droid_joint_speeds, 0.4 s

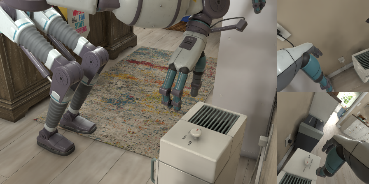R joints 105 45 -82 90 54 -113 148, 764 -360 614, 0 0 -100, -25 -97 0, 72, tips 21 10 153, 30 103 154, 6 103 154. L joints 76 2 -23 107 2 -107 24, 800 16 788, 0 0 -100, -100 0 0, 119, tips 21 14 152, 30 -130 154, 6 -130 154. Torso joints 245. Camera 966 -1037 993, -40 79 -46, 89 45 0

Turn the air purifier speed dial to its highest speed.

[0.15, 0.28, -0.16, 0.61, 0.01, 0.01, -0.11, 0.32, -0.003, 0.004, 0.000, 0.000, 0.003, 0.000, 0.000, 0.003, 0.000, 0.00, 0.00, 0.00, -0.01, 0.00, 0.00, 0.00, 0.00, 0.000, 0.000, 0.000, 0.000, 0.000, 0.000, 0.000, 0.000, 0.000, 0.001]
